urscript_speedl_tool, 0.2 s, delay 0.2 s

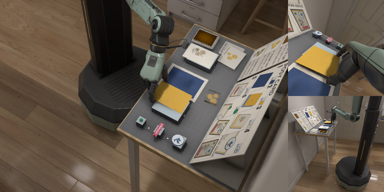R 66 1216 826, 15 98 -13, -51 -4 -86, 63, tips 20 0 149, 19 110 150, 8 53 77, -13 50 69. Base. Camera 2079, 0 84 55, 100 -1 0

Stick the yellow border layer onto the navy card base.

speedl(in_tool([0.006, -0.142, -0.033, 0.00, 0.00, 0.00]), a=5)
rq_move(148)
set_thumb([0.000, 0.000, 0.000])
set_index([0.000, 0.000, 0.000])
set_middle([0.000, 0.000, 0.000])
set_ring([0.000, 0.000, 0.000])
set_base([0.000, 0.000, 0.00])
